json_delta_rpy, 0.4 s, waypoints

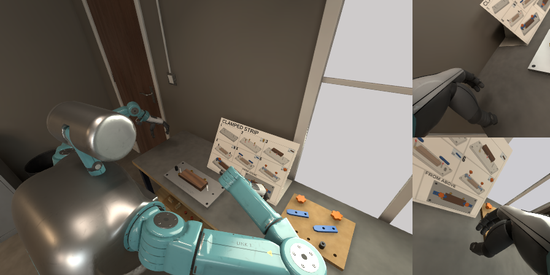R 450 -316 94, 0 0 -100, 78 -62 0, 30, tips 15 24 124, 23 70 125, 6 70 125. L 567 355 150, -1 0 -100, -90 44 0, 69, tips 15 -5 125, 24 -88 126, 7 -88 126. Base. Camera -19 -474 760, 64 52 -56, 58 -81 -7

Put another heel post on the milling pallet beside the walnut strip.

{"right": {"position": {"x": 4.7, "y": -151.7, "z": -7.8}, "rotation": {"roll": 0.0, "pitch": 0.3, "yaw": -24.6}, "thumb": {"thumb_x": 0.2, "thumb_y": -0.1, "thumb_z": 0.0}, "index": {"index_x": 0.0, "index_y": 0.1, "index_z": 0.0}, "middle": {"middle_x": 0.0, "middle_y": 0.1, "middle_z": 0.0}}, "left": {"position": {"x": 0.4, "y": 0.0, "z": -0.2}, "thumb": {"thumb_x": -0.1, "thumb_y": -0.3, "thumb_z": 0.0}, "index": {"index_x": 0.0, "index_y": -0.2, "index_z": 0.0}, "middle": {"middle_x": 0.0, "middle_y": -0.2, "middle_z": 0.0}}}
